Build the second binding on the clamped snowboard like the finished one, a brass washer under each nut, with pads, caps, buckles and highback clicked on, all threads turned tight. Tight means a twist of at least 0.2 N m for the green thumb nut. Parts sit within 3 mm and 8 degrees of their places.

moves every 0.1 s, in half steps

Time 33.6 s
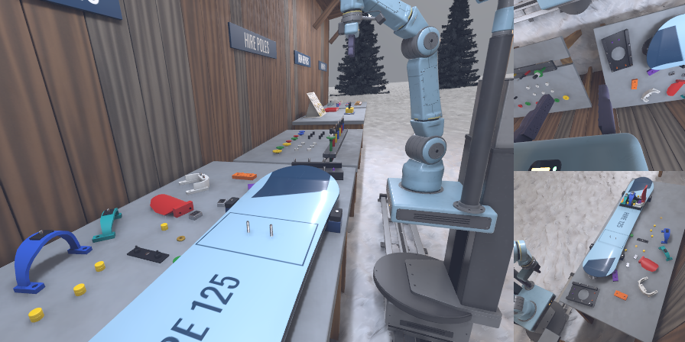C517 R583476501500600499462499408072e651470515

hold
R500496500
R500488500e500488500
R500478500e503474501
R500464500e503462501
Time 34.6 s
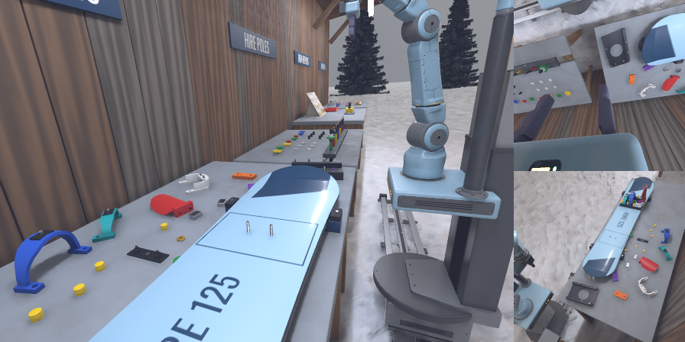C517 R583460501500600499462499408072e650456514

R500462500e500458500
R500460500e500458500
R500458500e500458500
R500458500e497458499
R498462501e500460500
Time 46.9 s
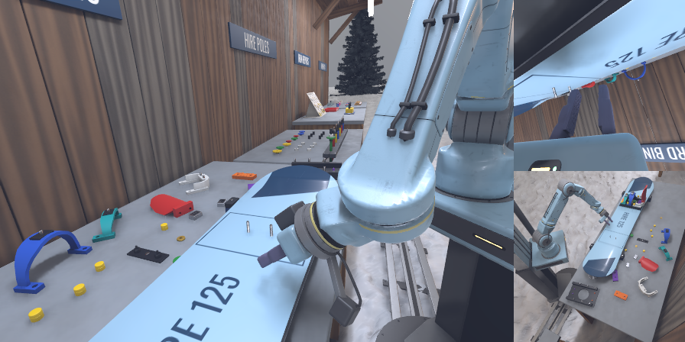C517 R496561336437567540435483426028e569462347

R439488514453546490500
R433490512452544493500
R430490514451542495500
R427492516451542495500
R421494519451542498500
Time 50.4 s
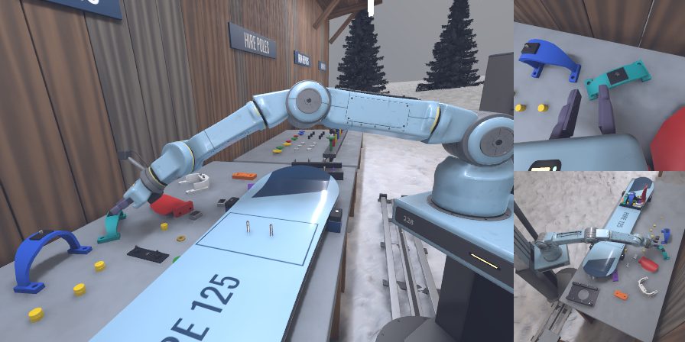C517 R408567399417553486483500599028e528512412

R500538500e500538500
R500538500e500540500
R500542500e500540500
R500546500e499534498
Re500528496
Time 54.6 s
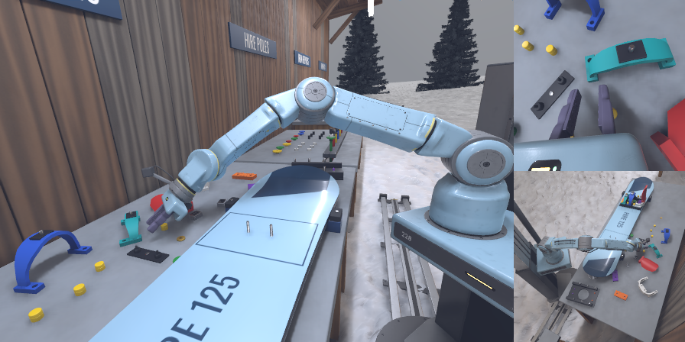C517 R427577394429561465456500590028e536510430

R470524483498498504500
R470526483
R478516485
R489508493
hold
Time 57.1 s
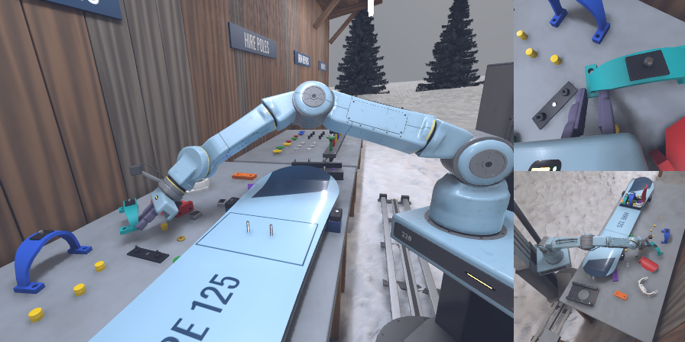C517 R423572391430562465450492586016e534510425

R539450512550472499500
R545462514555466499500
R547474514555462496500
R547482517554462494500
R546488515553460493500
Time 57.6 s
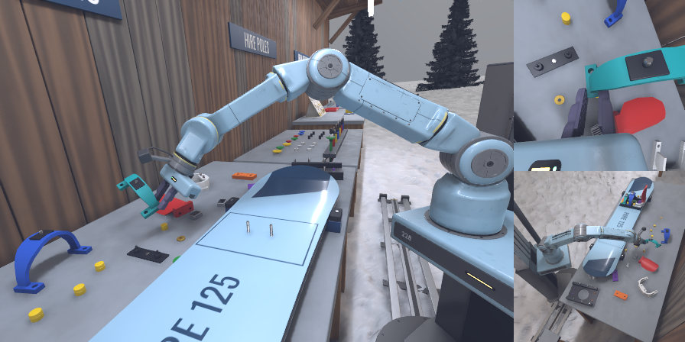C517 R435562396440577479427458553016e542494420

R546488515552458491500
R547488517551456489500
R546490515549454488500
R547490514547454485500
R547488514546454483500
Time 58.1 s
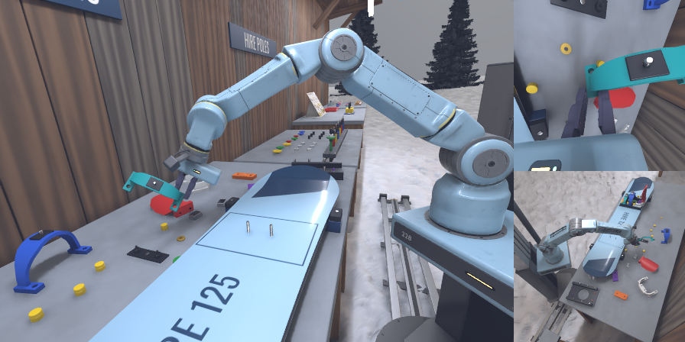C517 R447559400454589496411454497016e547485416

R547488514545452481500
R546488515542452481500
R548488516542450476500e514482497
R547488514539450476500e512484498
R547488517537448472500e514486492
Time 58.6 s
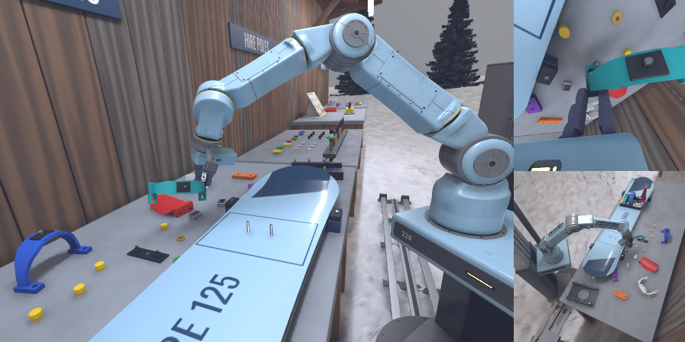C517 R460555405470594515419483444016e552479414

R547488514534448471500
R546488515533450470500
R547486517532448468500
R548486516529450465500
R548486516527450462500
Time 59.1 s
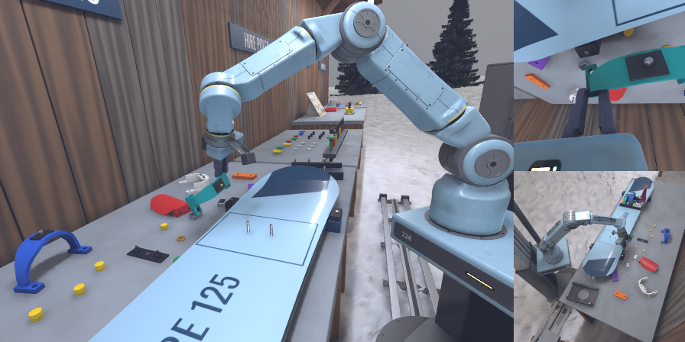C517 R473551409486594532456524413016e556475410

R547486514526450460500
R546486515523452459500
R547484517522452458500
R547484517519452457500
R548484516517454453500
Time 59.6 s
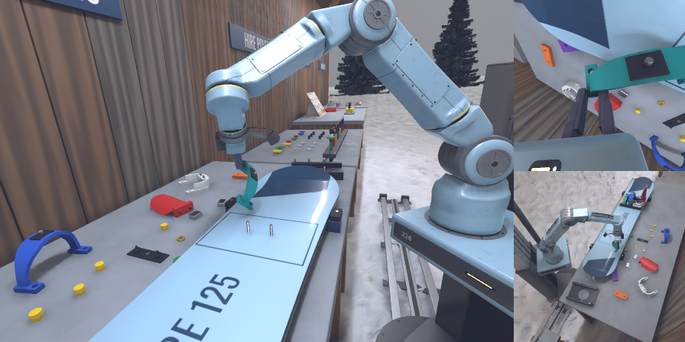C517 R486547414503587549512548413016e559471407

R548484516516454452500
R546484515515456450500
R547486517514458448500e506494494
R547492517512460447500
R547496517509462447500
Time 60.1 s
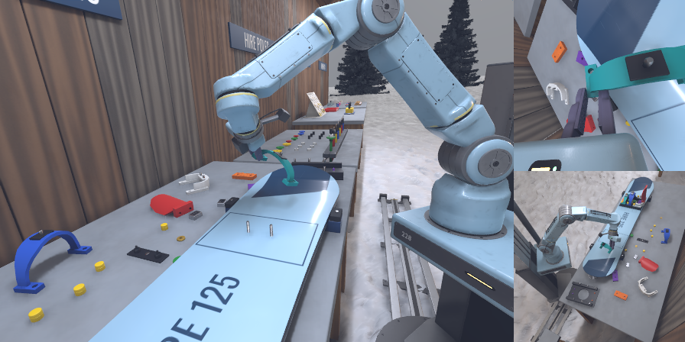C517 R499543418519575564565539435016e561469405

R545502514506464446500
R540510514505468449500
R536524511504472454500
R531540510503478461500
R520558507501486474500
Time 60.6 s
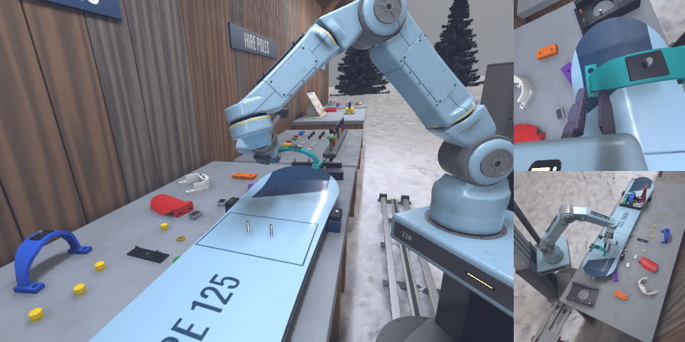C517 R509548422530560574591505459016e560470402

R508568502499494487500
R503574501
R500574500e463536512
R500562500
R500550500
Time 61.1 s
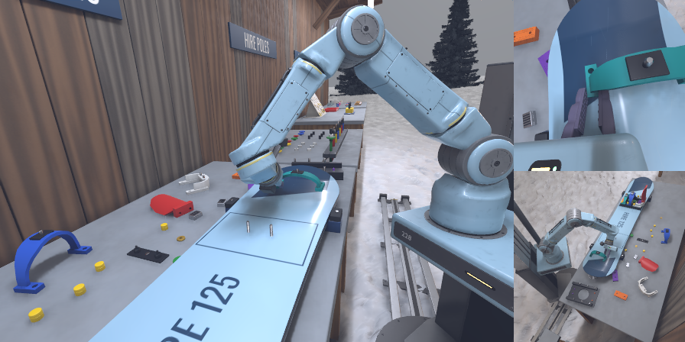C517 R510566422531558575592500461016e551479403

R499536498
R500526500
R500514500
hold
hold
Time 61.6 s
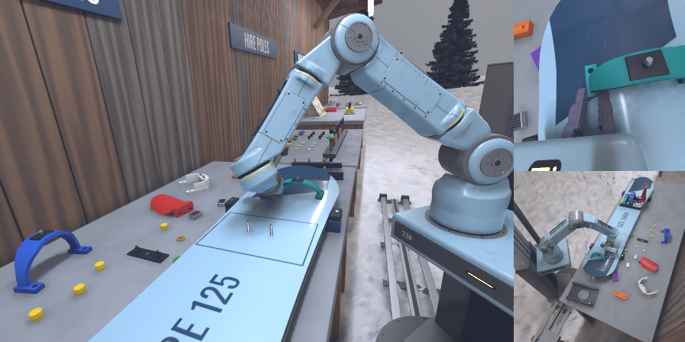C517 R510571422531558575592501461016e548482403

R500514500497500499510
R500514500497500499507
hold
hold
R500508496
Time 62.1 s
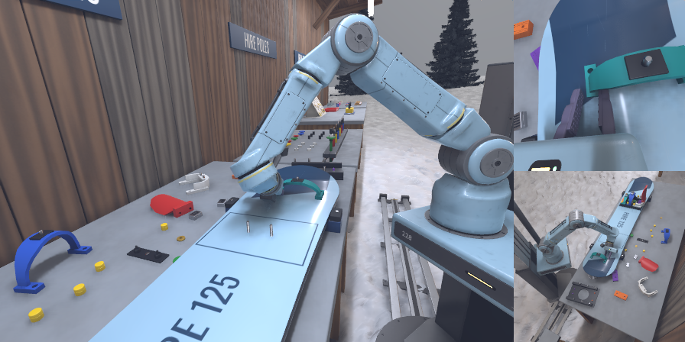C517 R510571422531558575592501461024e548482403

R500496491500500500500
R495484480
R488472467
R489476472
R494490485
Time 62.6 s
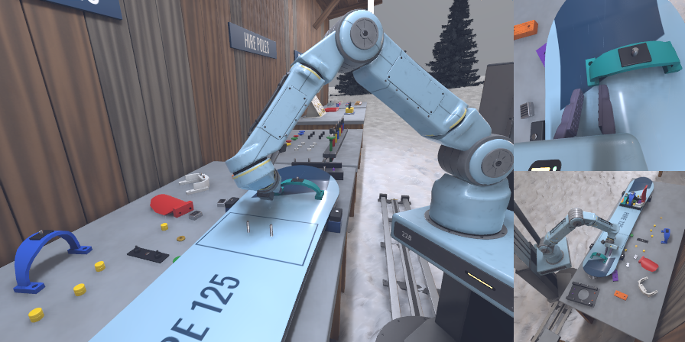C517 R509567417531558575592501461024e549481399

R499498498
hold
hold
R500496500
R500484500e500486504
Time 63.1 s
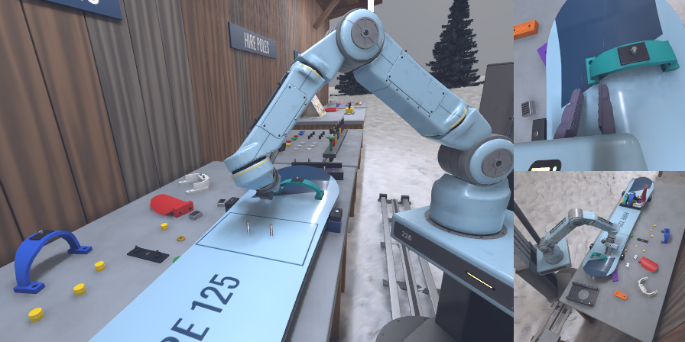C517 R508566416531558575592501461024e550480399

R500468500e500468504
R500456500e501456502
R500448500e504452500
R500454500e502456499
R500458500e502458499
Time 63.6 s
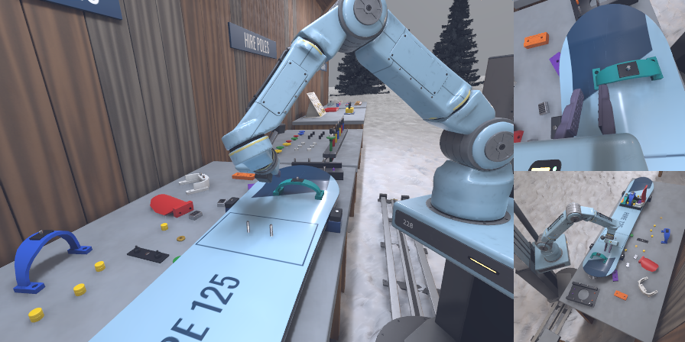C517 R509554416531558575592501461024e550470400

R499462498e500460500
R500460500e500460500
R500462500e500460500
R500470500e496464500
R500484500e494478501
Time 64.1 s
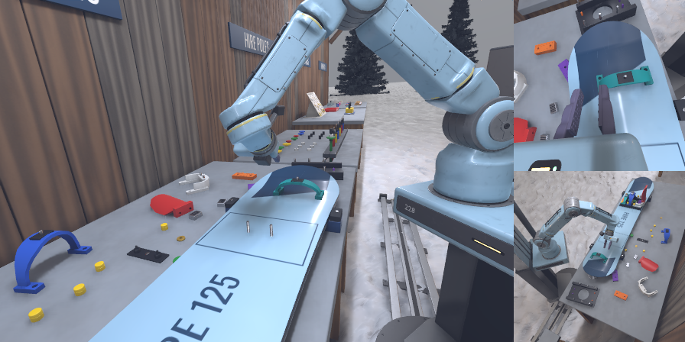C517 R508544416531558575592501461024e550459400

hold
hold
hold
hold
R518496511493512499504
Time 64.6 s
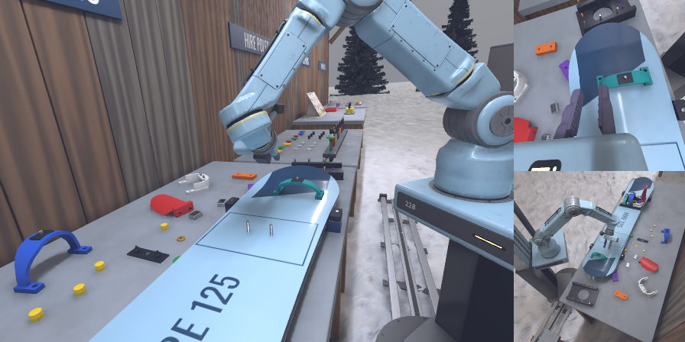C517 R508544416531558575592501461024e549458400

R539492524485528497500
R559498540476544495500
R573508544473556492500
R577512542473562490500
R573514535475562489500e517498582
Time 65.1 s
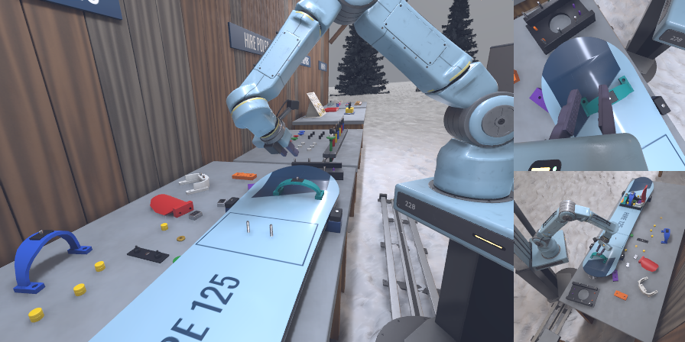C517 R524544426560568543569485429028e554454415

R569516528476564491500
R564516523477566492500
R557516516477566492500
R552516514480566493500
R544516512480566493500
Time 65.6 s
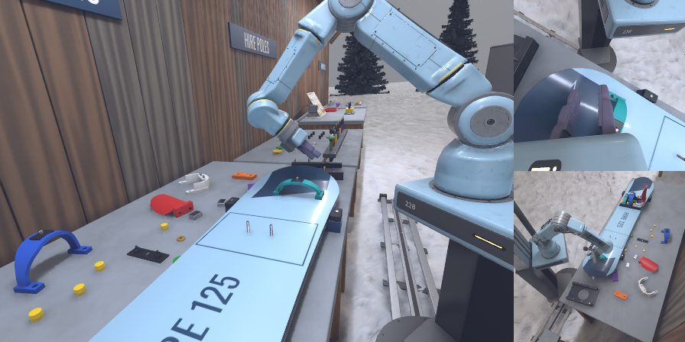C517 R541549431574566487515464408028e560455436

R538516511482566492500
R531516510483564494500
R527516510484564493500
R523514512484566493500
R518514515484568493500
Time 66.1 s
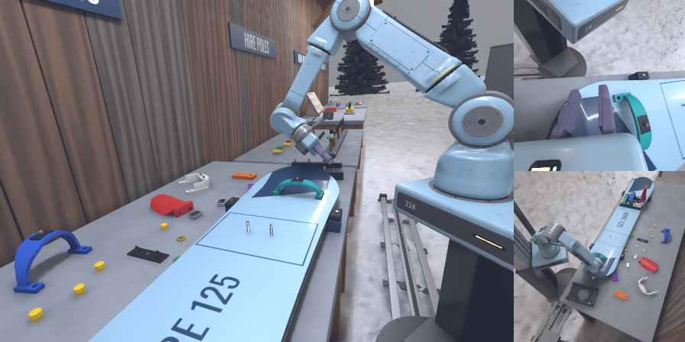C517 R549553434554555436459451423028e567458452

R514514520486566492500
R510514522486564492500
R509514527488566491500e545512555
R507512533488566491500
R507512537488566491500
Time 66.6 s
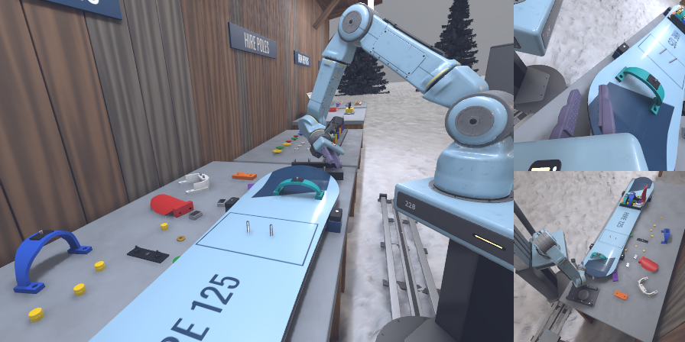C517 R552557441507542410419449470028e579461467

R508514539488564491500
R510514545487566489500
R514514552487566489500
R517512555485566490500
R520512555485564490500
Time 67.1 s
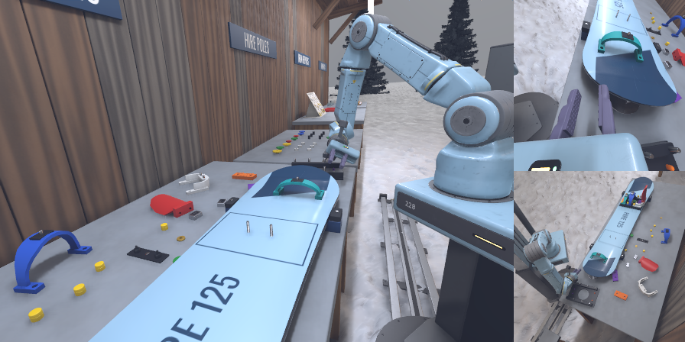C517 R555561454455533417414458529028e591464478

R526514559484564488500
R531514563484566488500
R538514563484564488500
R543514563484564488500
R547516567483566487500
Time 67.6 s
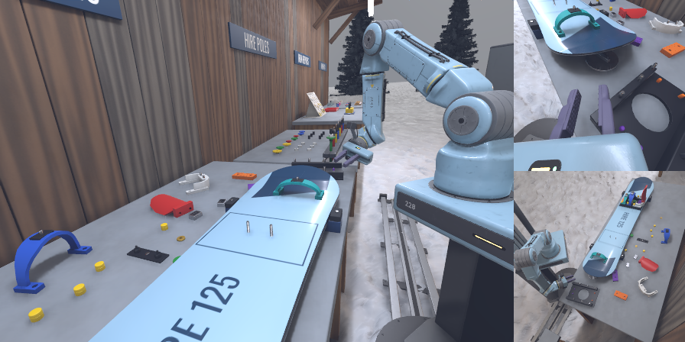C517 R564565471418530452445474579028e605467485

R548516569482564489500
R548518572482564489500
R549520574481562490500
R547522575482562492500
R547522575483562494500
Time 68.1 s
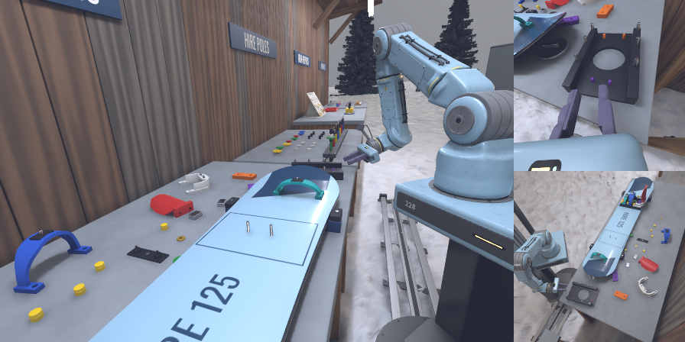C517 R578570491406535501499493600028e613471489

R535524558487550498500
R523524540492534502500
R512516521497516502500
hold
hold
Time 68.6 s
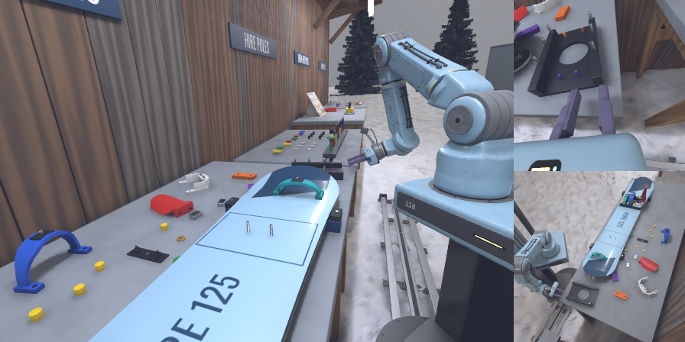C517 R584574501410536523525500597028e615475492

R499498498500500500500
R497498502
R485498513
R472500523
R462506519
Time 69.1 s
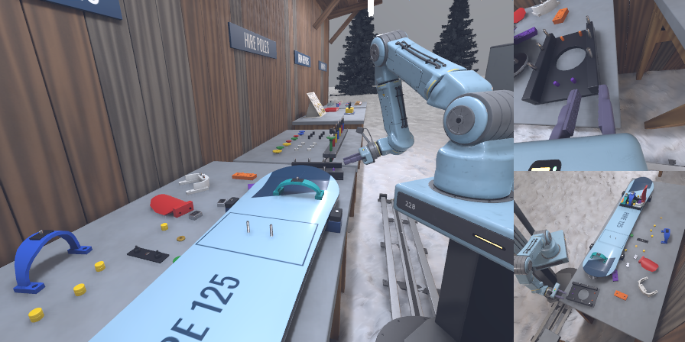C517 R580574504410536523525500597028e612475491

R460512511
R463514507
R470512503
R484506500
R496502500
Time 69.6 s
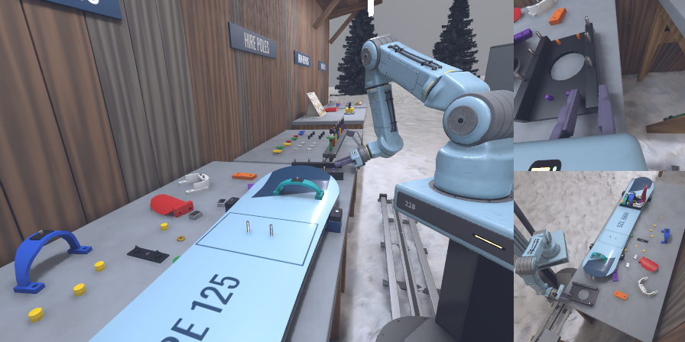C517 R572577505410536523525500597028e605477491

R500500500
R500500500500498500482
hold
hold
hold
hold
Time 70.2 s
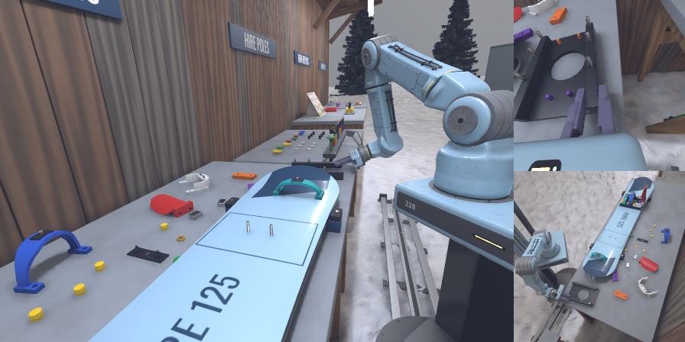C517 R572577505409536523524500597017e605477491

hold
hold
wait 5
R502480499
R502464499
R499458498501500502500
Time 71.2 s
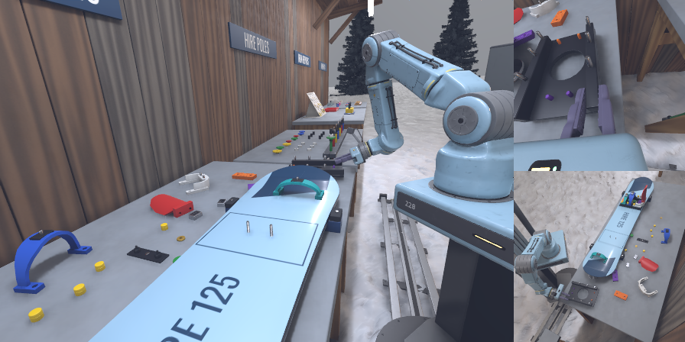C517 R572573505410537523524499597017e605473489

R500462500
R500476500
hold
hold
R500498500
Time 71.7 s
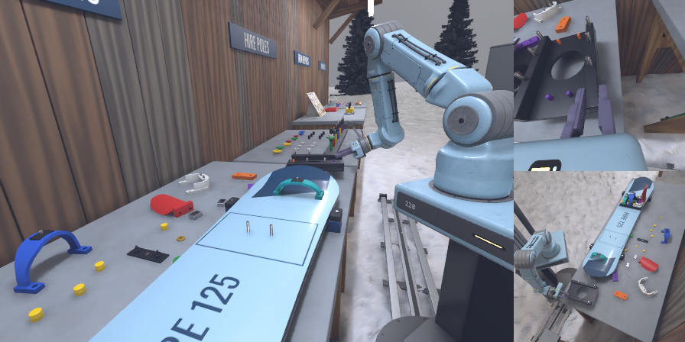C517 R572568505410536523524499597017e605469486

R497494499498500504500
R481482495494494501500
R459466489490486499500
R434456480486478496500
R418456473484472495500e454456448
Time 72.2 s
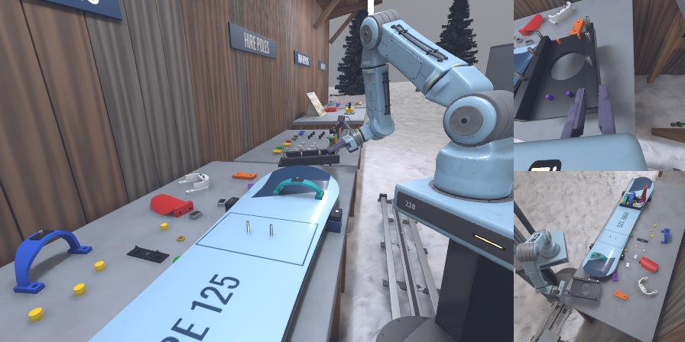C517 R561561502409540508512507599017e599462479

R407458470483470494500e453462446
R405462467482470492500e453472451
R403470463483470491500e451480454
R405476462484470488500e449490460
R405482458486470487500e447496459
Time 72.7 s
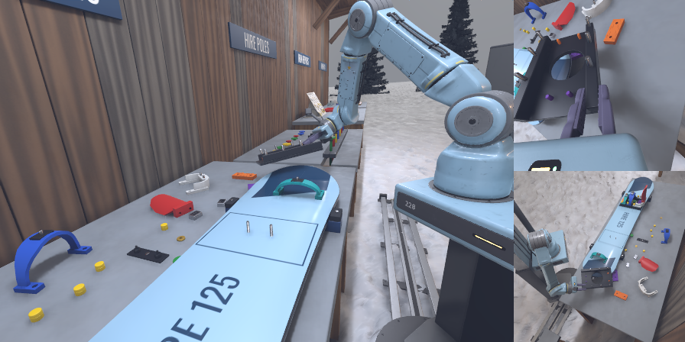C517 R535553492417549475484522596017e585456465

R408484456489474485500e449498460
R409486453491476484500e448500458
R411484452493478483500e450502457
R410484450496480484500e451504454
R413482448500480484500e455504454
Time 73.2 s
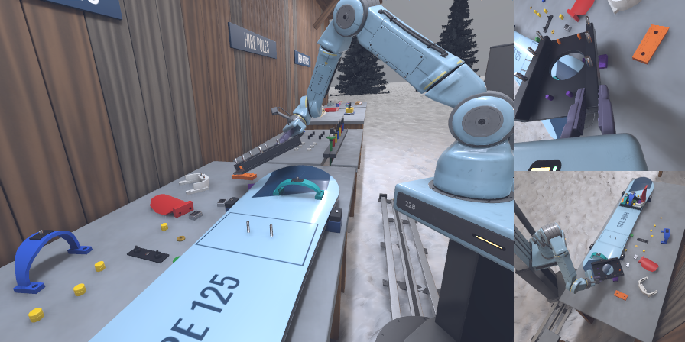C517 R510549478434561456468530590017e570456453

R412480446501482486500e456504451
R413478444502484487500e458506450
R417476443505488488500e462506450
R419476443505488488500e464508449
R416476437506490490500e462510450
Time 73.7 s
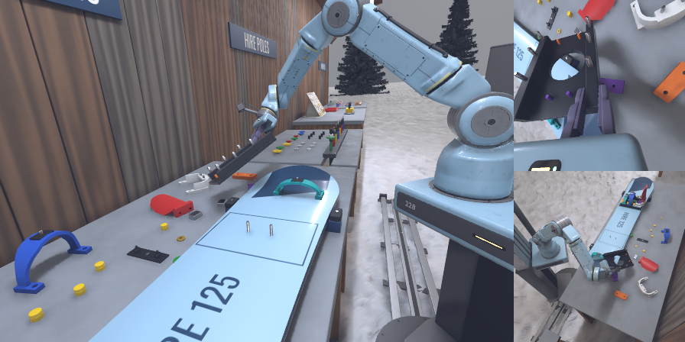C517 R487543462450572452460530587017e559458439

R418482436508492493500e462514450
R420482435509492495500e466516448
R423484433509494495500e468518452
R424484431508496498500e470518451
R427484429509496500500e471518450
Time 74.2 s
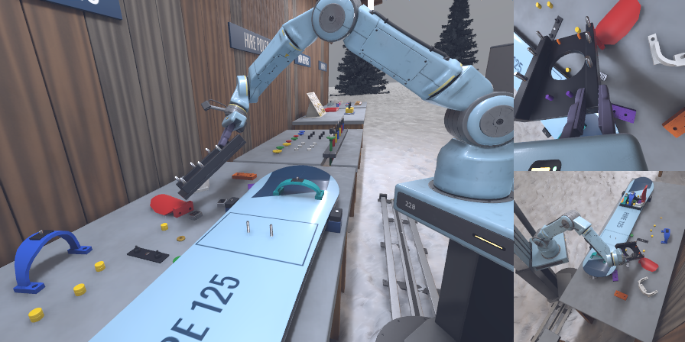C517 R466539444456579457457523587017e549462424

R427480424508496502500e474518450
R429482423508498502500e476520449
R434482420507500505500e477520451
R436482419506500506500e480522452
R438480416504500507500e481524454
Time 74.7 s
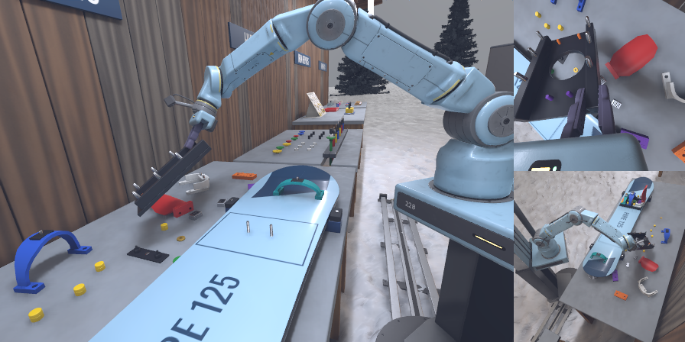C517 R447535422455581464455514588017e542468410

R443482415505500509500e482522453
R445482412504500511500e484522452
R446482409501500511500e486524455
R449486407501502511500e483526454
R455488404501502513500e488524451
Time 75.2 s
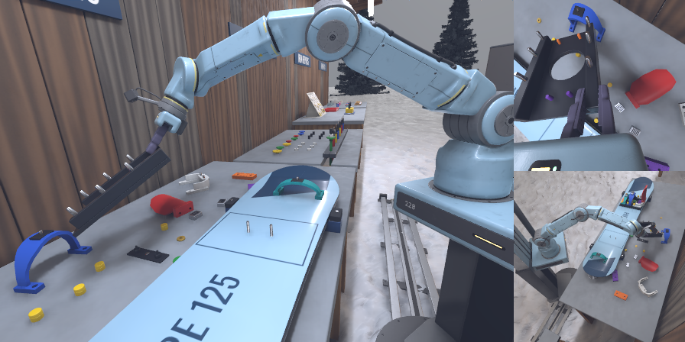C517 R432531396447579468455506589017e538474396

R461492403499502514500e491524452
R464494401496502514500e490526455
R469498400496500514500e491526457
R470500399496500514500e493528456
R472510403496502514500e491532457
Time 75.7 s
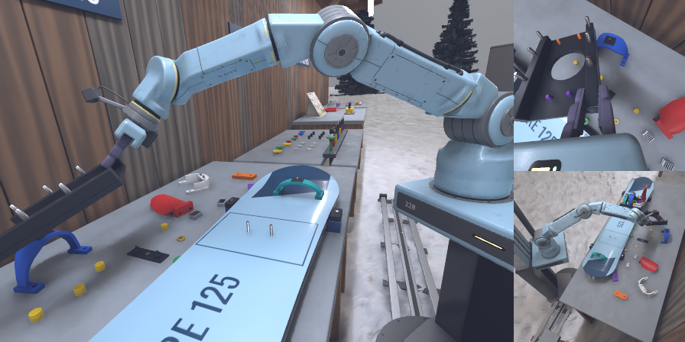C517 R423531369438571468456502590017e537482382

R476524410495502512500e490538462
R483542438496500509500e490538474
R490558462497500506500e487536485
R495570487e486530496
R498572497e486528503
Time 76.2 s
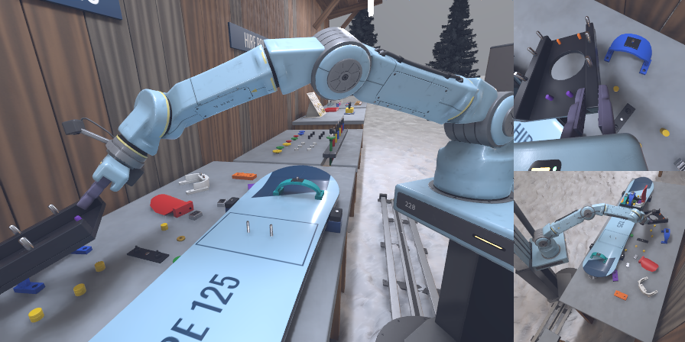C517 R420546356434567468457501590017e534492375

R501564502
R502552503
R501530502
hold
hold
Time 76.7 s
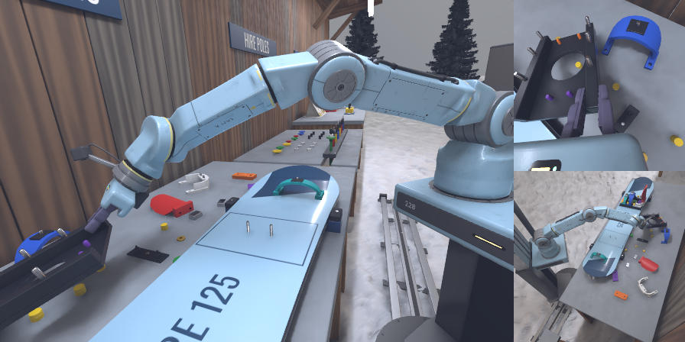C517 R420555356434567468457501590017e533496376

R500498500
hold
hold
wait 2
R497496499
hold
